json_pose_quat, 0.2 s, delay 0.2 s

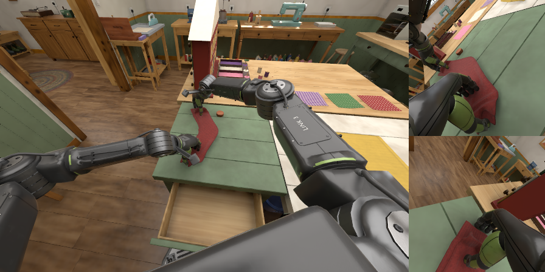R 711 -182 816, -3 0 -100, 100 10 -3, 64, tips 15 7 124, 21 84 125, 4 86 125, -12 85 122, -28 86 110. L 419 -71 816, 2 -4 -100, -66 75 -4, 64, tips 15 -7 124, 21 -85 125, 4 -86 125, -13 -85 122, -27 -86 109. Base. Head -18 49. Camera 97 -24 1306, 63 -20 -75, -30 -95 0
{"right": {"position": [0.711, -0.182, 0.816], "rotation": [0.009, -0.673, -0.740, 0.009], "gripper": 0.064, "thumb": [0.015, 0.007, 0.124], "index": [0.021, 0.084, 0.125], "middle": [0.004, 0.086, 0.125], "ring": [-0.012, 0.085, 0.122], "little": [-0.028, 0.086, 0.110]}, "left": {"position": [0.419, -0.071, 0.816], "rotation": [0.005, -0.355, 0.935, -0.021], "gripper": 0.064, "thumb": [0.015, -0.007, 0.124], "index": [0.021, -0.085, 0.125], "middle": [0.004, -0.086, 0.125], "ring": [-0.013, -0.085, 0.122], "little": [-0.027, -0.086, 0.109]}, "base": [0.000, 0.000, 0.000], "head": [-0.307, 0.850]}

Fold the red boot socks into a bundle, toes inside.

{"right": {"position": [0.707, -0.183, 0.811], "rotation": [0.011, -0.673, -0.740, 0.011], "gripper": 0.051, "thumb": [0.015, 0.013, 0.124], "index": [0.021, 0.077, 0.125], "middle": [0.004, 0.079, 0.125], "ring": [-0.012, 0.077, 0.122], "little": [-0.027, 0.080, 0.109]}, "left": {"position": [0.422, -0.073, 0.813], "rotation": [0.004, -0.355, 0.935, -0.019], "gripper": 0.051, "thumb": [0.015, -0.013, 0.124], "index": [0.021, -0.078, 0.125], "middle": [0.004, -0.079, 0.125], "ring": [-0.013, -0.078, 0.122], "little": [-0.027, -0.079, 0.109]}}
